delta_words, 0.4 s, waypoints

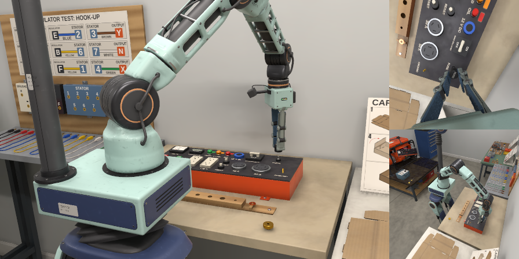R 242 435 1268, 0 100 0, -17 0 99, 23. Base. Camera 560, -2 28 96, 100 6 0

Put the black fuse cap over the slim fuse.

R left 1 down 6 near 2 ccw 3 close 11 B500500500
